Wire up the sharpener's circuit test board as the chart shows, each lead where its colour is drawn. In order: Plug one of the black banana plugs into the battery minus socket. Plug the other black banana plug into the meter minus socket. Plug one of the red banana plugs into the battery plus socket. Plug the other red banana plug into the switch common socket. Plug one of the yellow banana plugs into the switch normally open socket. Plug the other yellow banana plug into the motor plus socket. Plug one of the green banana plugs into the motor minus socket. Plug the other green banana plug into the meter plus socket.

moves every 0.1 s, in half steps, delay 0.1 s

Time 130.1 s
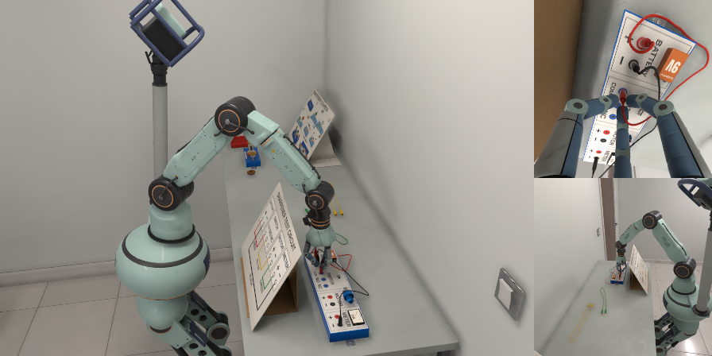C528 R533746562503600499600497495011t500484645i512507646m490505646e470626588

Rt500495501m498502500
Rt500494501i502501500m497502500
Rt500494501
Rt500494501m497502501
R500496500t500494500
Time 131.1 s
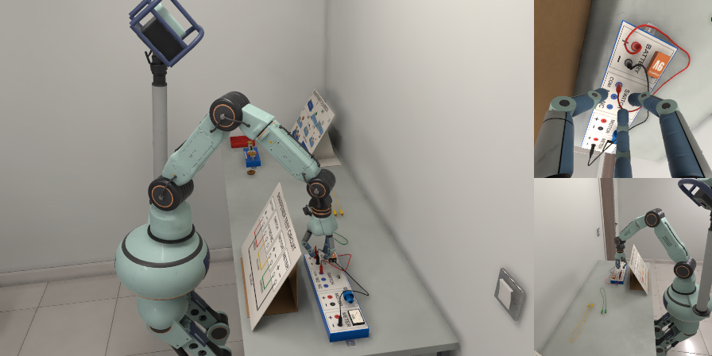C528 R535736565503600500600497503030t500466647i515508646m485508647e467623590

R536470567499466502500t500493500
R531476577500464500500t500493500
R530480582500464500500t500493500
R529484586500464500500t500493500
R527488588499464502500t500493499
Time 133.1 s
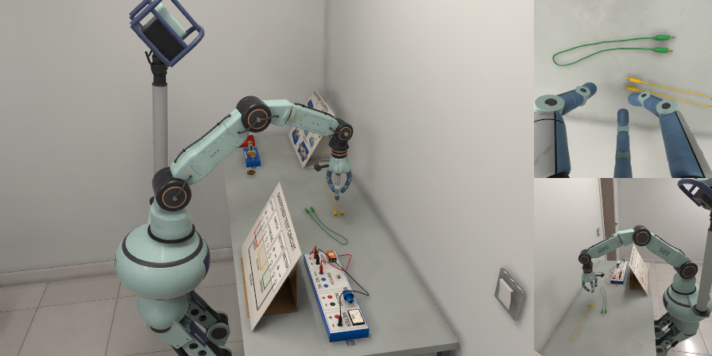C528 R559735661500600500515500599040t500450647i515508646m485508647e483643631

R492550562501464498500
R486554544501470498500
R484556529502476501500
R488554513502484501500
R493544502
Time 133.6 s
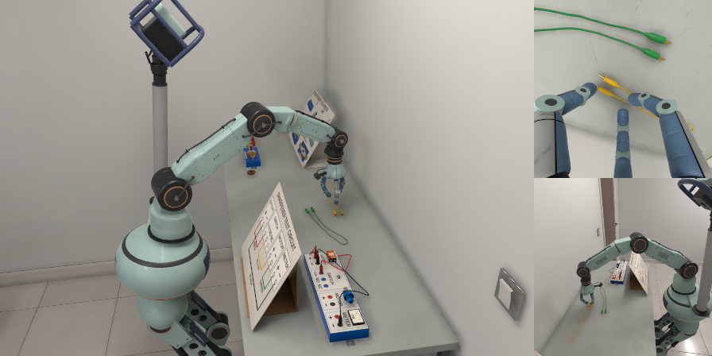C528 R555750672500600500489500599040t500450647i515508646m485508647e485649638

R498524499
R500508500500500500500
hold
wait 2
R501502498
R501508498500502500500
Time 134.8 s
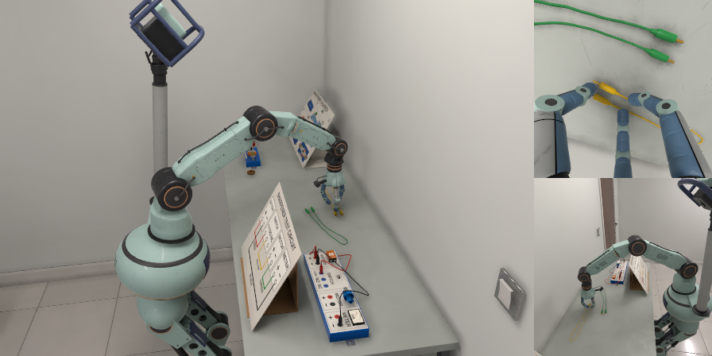C528 R556756672500600500491500600040t500450647i515508646m485508647e487653638

R502510499501504498500
R502510499500504500500
R502512501
R502512501
R502510501
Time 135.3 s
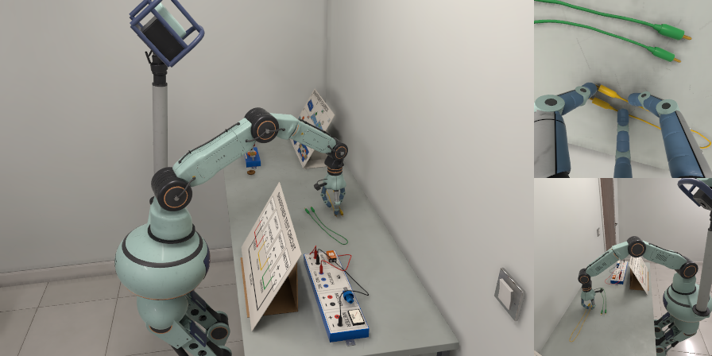C528 R556759672500600500493500600040t500450647i515508646m485508647e487654638

R500508500
R500508500
R500508500
R500506500
R500506500
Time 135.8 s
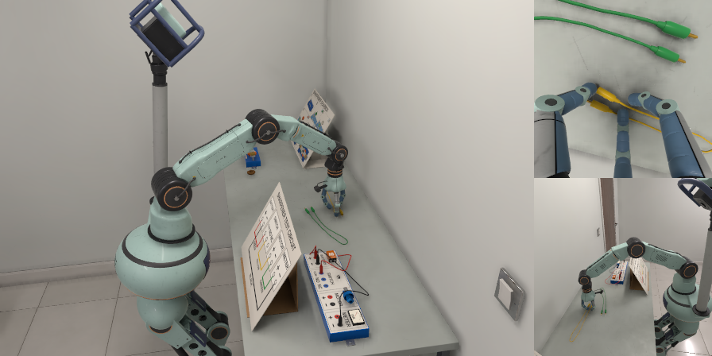C528 R557761672500600500493500600040t500450647i515508646m485508647e488656638

R500506500t500499499
R500506500
R500500500
hold
Rt500499501
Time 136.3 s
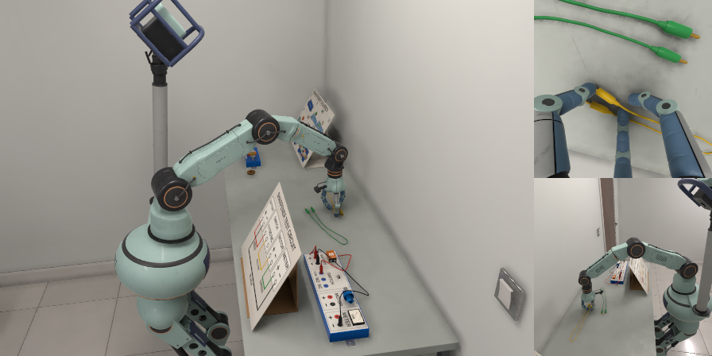C528 R557762672500600500493500600041t500449646i515508646m485508647e488656639

Rt500501502
Rt500503502
hold
hold
Rt500501499
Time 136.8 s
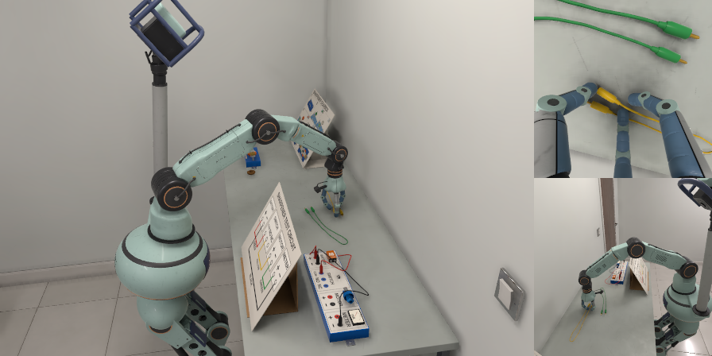C528 R557761672500600500493500600040t500451648i515508646m485508647e488656639

R499504502t500499498
Rt500498498
Rt500497498
hold
Rt500499500
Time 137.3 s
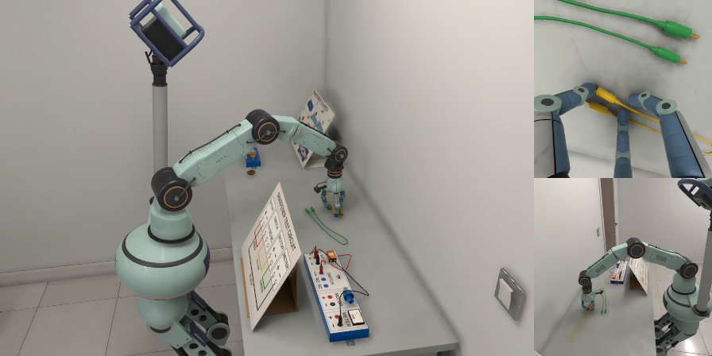C528 R556762672500600500493500600042t500448645i515508646m485508647e488656639

Rt500502502
R502502501500502500500
R502504501t500502502
R500500500t500503502
R500500500
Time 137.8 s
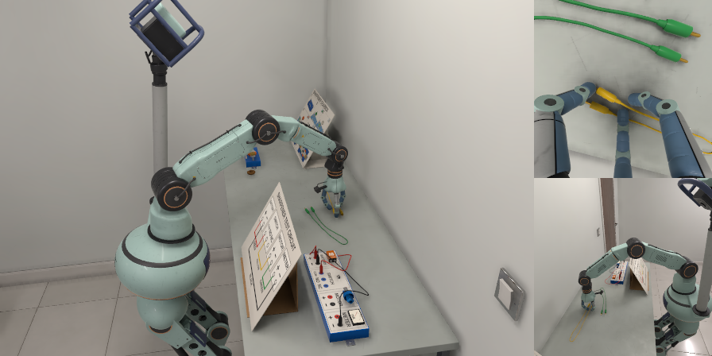C528 R557762672500600500494500600041t500449647i515508646m485508647e488656639

Rt500503500
Rt500503499
Rt500499498
Rt500498498
Rt500498498
R502502501
R502502501
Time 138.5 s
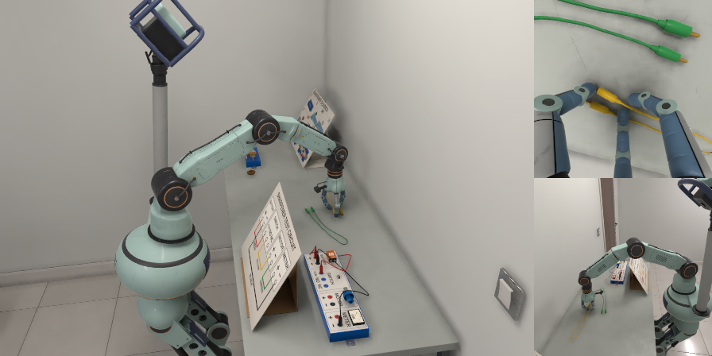C528 R557762672500600500494500600041t500449646i515508646m485508647e488656639

Rt500501501
Rt500502502m499500499
Rm498501499
Rt500502502
Ri497499500m503499500
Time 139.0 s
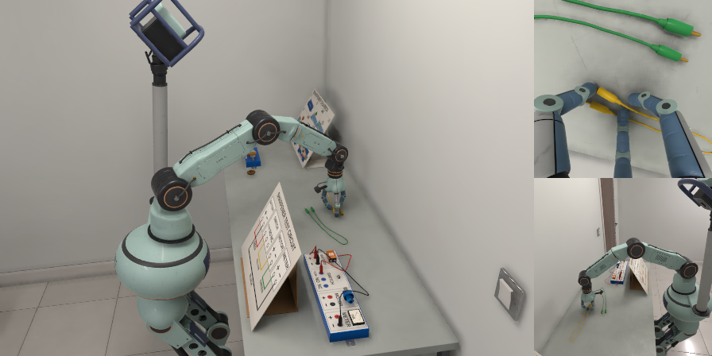C528 R557762672500600500494500600041t500449647i515508646m485509646e488656639

Rm503499500
Rt500501499
Rt500500498i498498500m502498500
Rt500498498i498498500m502498500
Rt500499498i498498500m502498500
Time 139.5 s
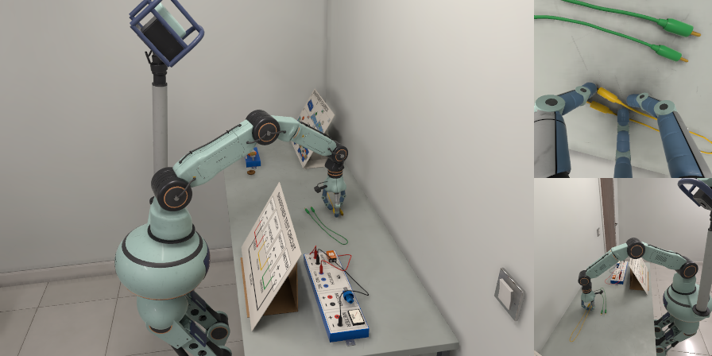C528 R557762672500600500494500600037t500449646i512507646m487507646e488657639

Rt500500499i497499500m503499500
Rt500501501i497499500m503499500
Rt500502502i497499500m503499500
Ri497498500m502498500
Rt500502502m502498500
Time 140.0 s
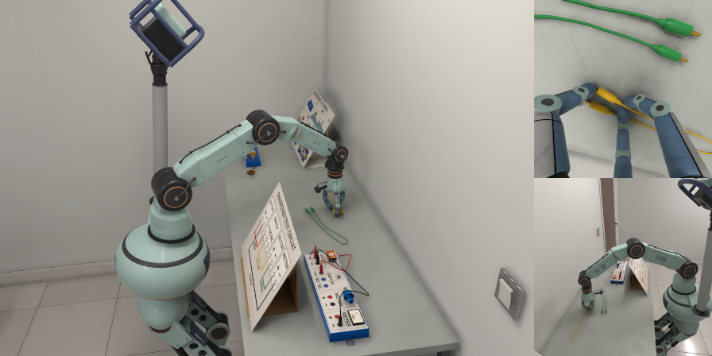C528 R557762672500600500494500600032t500449646i508505647m491505646e488657639

Rt500502502
hold
Rt500502500m501500500
R500498500500500500500t500501499
R501490498496500499500t500497498
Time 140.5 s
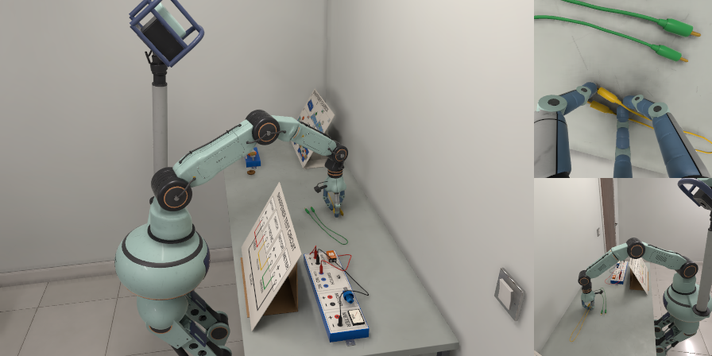C528 R557761672500600499494501600029t500450648i507504647m492504646e488656639

R499482496490500499500t500497498
R499476496484500500500t500499499
R500478494480500499500t500501500
R500480492475500500500
R501482490471500499500
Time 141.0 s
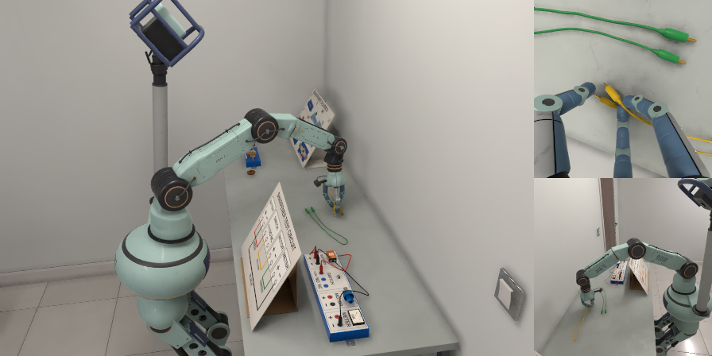C528 R557756670501599486494514599030t500449646i507504647m492504646e487656641

R501482490468500498500
R501484490466500497500
R501486490466500497500
R501488488468500498500
R501490490469500498500
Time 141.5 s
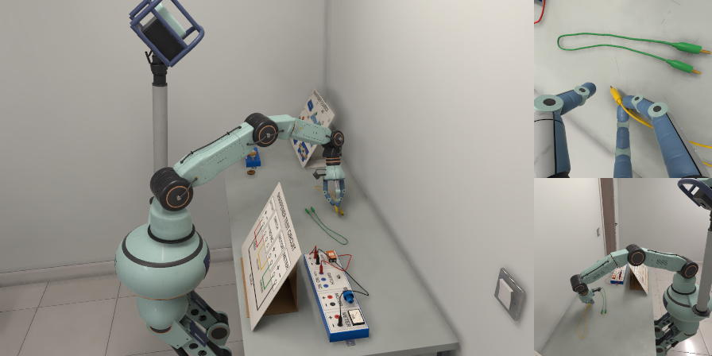C528 R557751666503589455495545589029t500449646i507504647m493504646e486664650

R500492492471500499500
R500494492475500500500
R500496494482500499500
R499498496488500499500
hold
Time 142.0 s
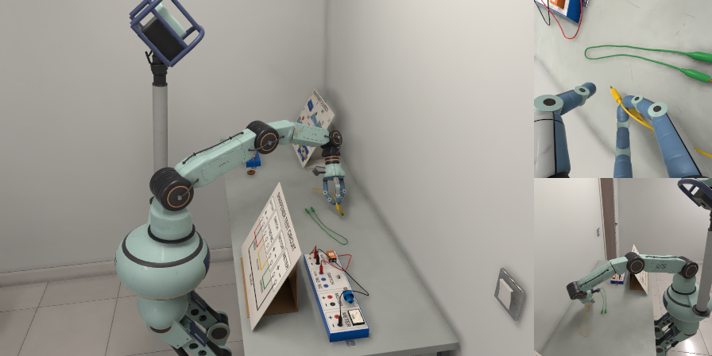C528 R557749663504579439495561579029t500449646i507504647m493504646e487673654

R501500498496500499500
hold
hold
Rt500502500
Rt500506501
Rt500503502
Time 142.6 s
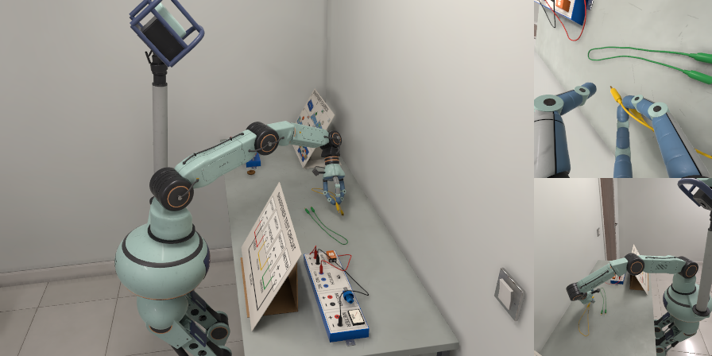C528 R557749663504578437495563578028t500451647i507504647m493504646e487674655

Rt500503502
Rt500503502
hold
Rt500503501
Rt500504501
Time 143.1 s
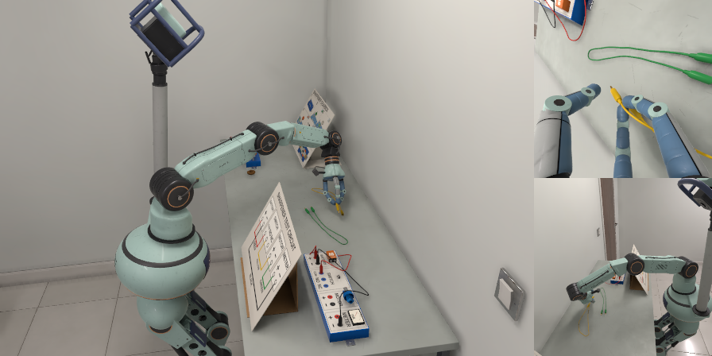C528 R557749663504578437495563578025t500456649i507504647m493504646e487674655

hold
Rt500504501
Rt500504501
Rt500505501
Rt500505500
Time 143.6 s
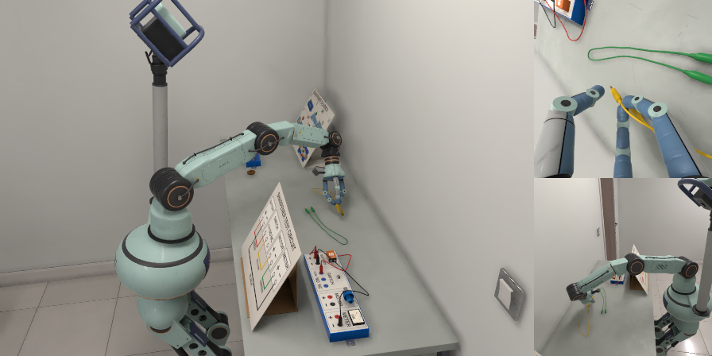C528 R557749663504578437495563578020t500462651i507504647m493504646e487674655

Rt500506500
Rt500507500
Rt500506500
Rt500507499
Rt500507499
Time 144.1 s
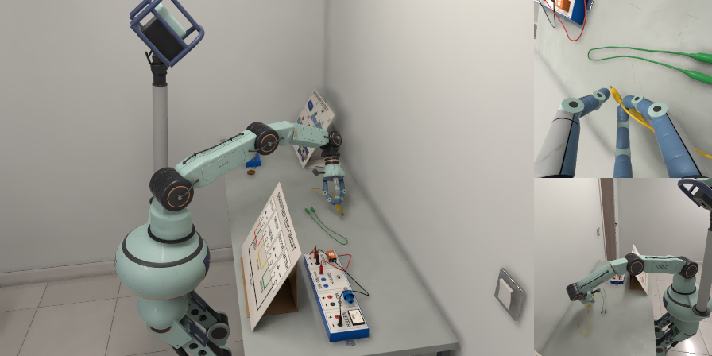C528 R557749663504578437495563578014t500472651i507504647m493504646e487674655

Rt500507499
Rt500506499
Rt500507499
Rt500507499
Rt500507499
